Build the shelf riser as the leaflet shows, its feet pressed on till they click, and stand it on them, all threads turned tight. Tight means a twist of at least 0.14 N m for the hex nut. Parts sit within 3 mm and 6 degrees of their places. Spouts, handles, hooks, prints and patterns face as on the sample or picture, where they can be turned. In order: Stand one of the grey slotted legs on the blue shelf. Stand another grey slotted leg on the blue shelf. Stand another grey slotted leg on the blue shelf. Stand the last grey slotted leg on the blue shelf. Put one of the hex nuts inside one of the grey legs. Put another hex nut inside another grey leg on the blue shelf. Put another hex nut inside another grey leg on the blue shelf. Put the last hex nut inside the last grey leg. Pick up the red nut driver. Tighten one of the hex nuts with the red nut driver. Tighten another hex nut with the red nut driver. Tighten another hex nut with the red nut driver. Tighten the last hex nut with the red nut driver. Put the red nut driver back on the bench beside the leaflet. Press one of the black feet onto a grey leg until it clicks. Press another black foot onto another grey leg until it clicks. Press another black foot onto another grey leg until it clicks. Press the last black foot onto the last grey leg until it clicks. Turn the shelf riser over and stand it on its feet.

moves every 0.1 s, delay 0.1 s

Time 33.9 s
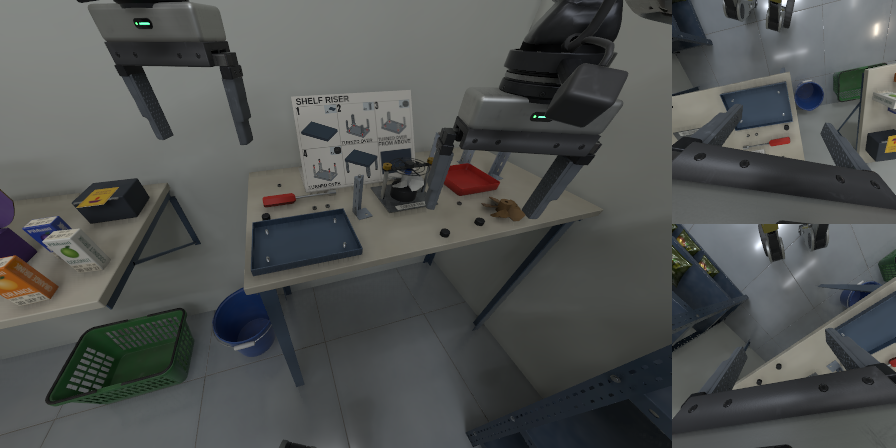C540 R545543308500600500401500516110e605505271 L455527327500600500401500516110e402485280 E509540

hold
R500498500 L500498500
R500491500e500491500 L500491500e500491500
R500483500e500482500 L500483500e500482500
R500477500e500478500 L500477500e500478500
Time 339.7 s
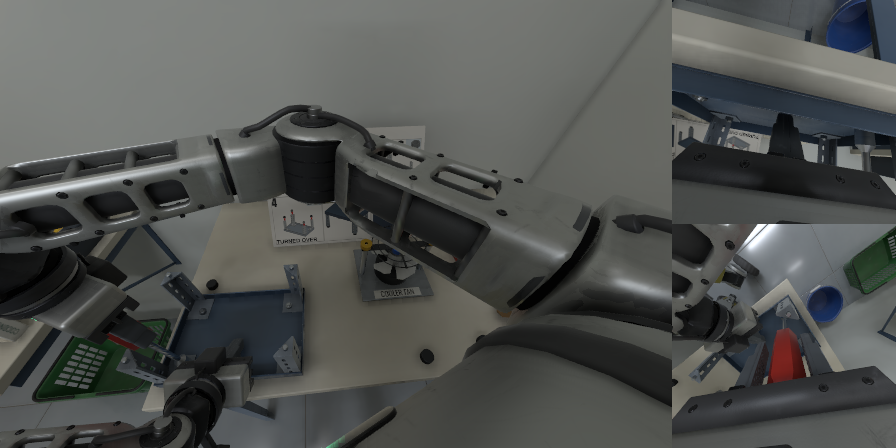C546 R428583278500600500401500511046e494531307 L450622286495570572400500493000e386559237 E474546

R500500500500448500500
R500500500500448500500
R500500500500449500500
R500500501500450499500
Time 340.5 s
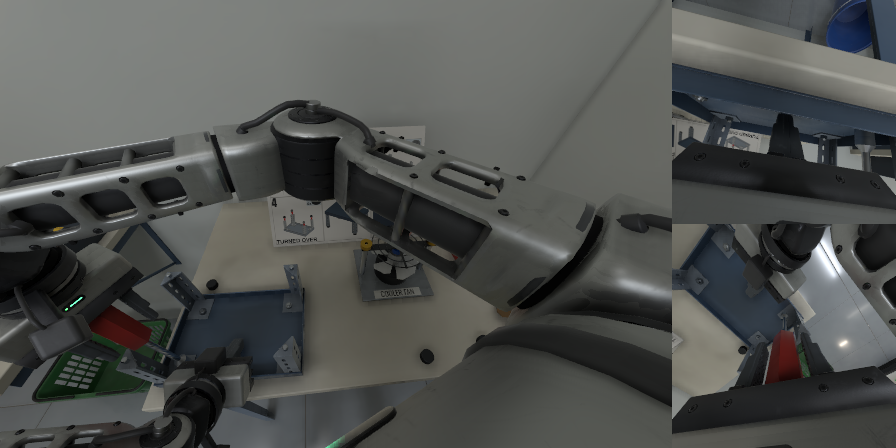C546 R428583277500600500471500404046e493530307 L450622286495570572400500493000e386559237 E474546

hold
R500500500500500500500
R500500500500500500460
R500500501500500500460
R500501501500500500460
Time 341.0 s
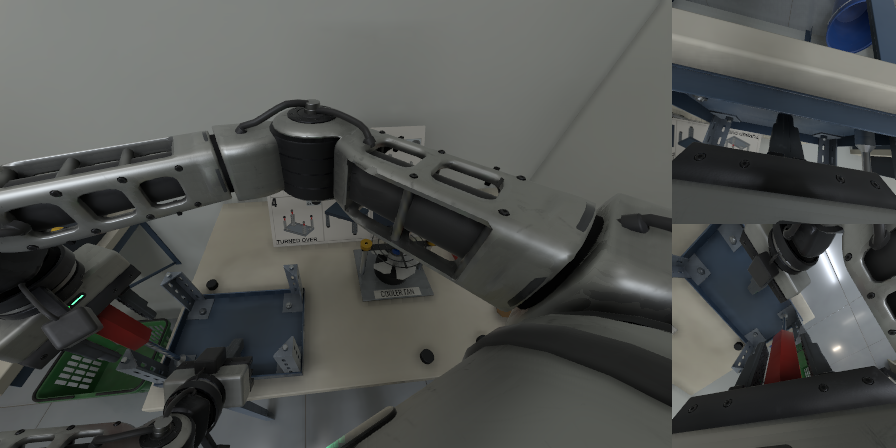C546 R428583277500600500471500404028e493530307 L450622286495570572400500493000e386559237 E474546

R500501501500500500490
R500501500500509500490e500503500
R500501500500523500490
R500501501500536500500
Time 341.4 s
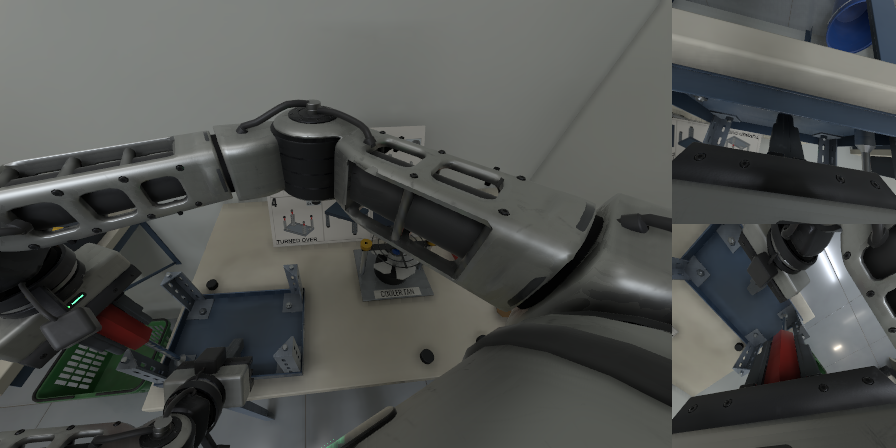C546 R428583277500600500462500408029e494530307 L450621286495570572400500493000e386559237 E474546

R500501501500546500500
R500501501501551500500
R499501501501552500500
R500501501500552499500e499503499
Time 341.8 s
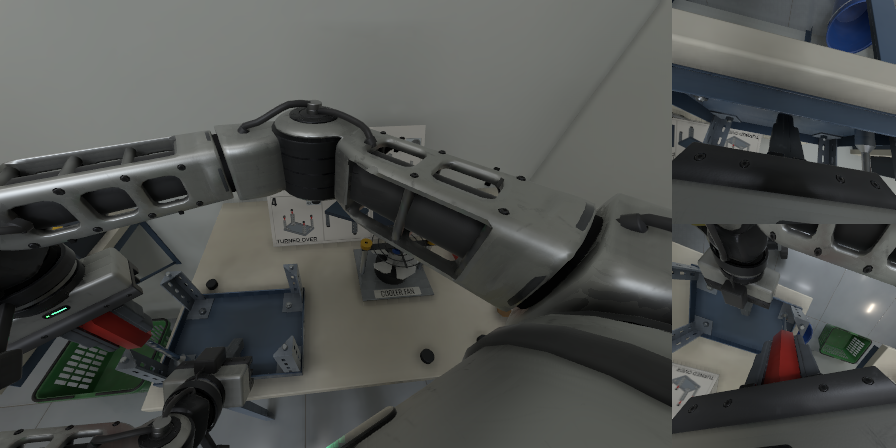C546 R428583277500600499407500463029e494530307 L450621286495570572400500493000e386559237 E474546

R500501501501552499500
R500501501501552499500
R501501502501552499500
R501501502501552499500
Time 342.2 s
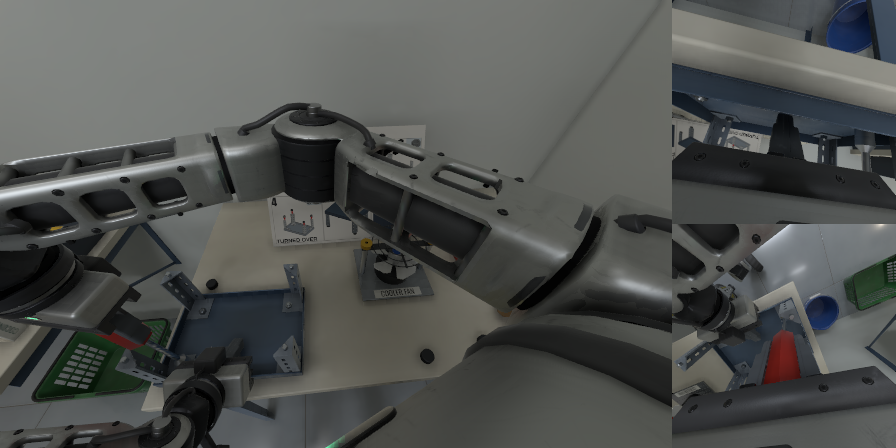C546 R428583277499600499409500541029e494531307 L450621286495570572400500493000e386559237 E474546

R501501501501552499500
R501501501501552499500e498504498
R501501501500552499500
R501501501500552499500
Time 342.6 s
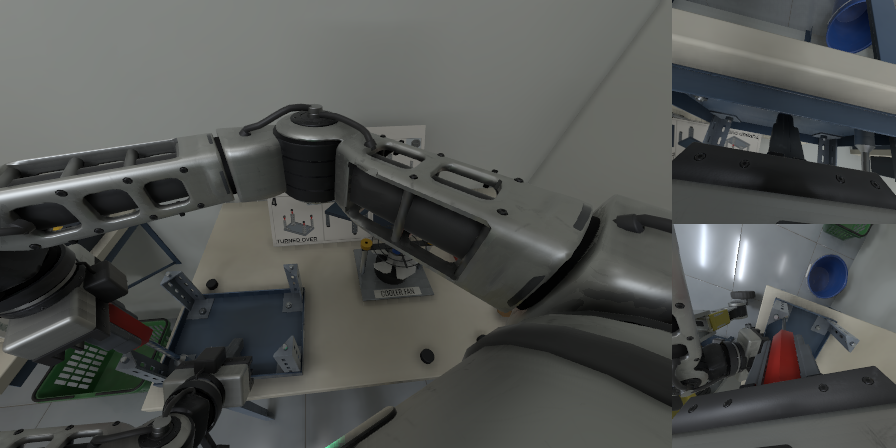C546 R428583277499600500456500590029e494533307 L450622286495570572400500493000e386559237 E474546

R501501501500552498500
R501501500500552498500
R501501500500552498500
R501501500500552499500
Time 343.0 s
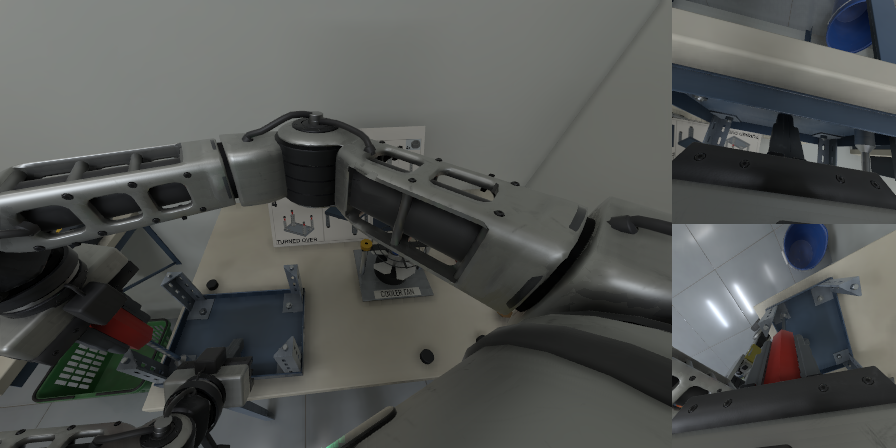C546 R428583278499600500543500590029e494533307 L450622286495570572400500493000e386559237 E474546

R501501500500552499500
R501501500500552499500
R501501500499552499500
R500501500499552499500
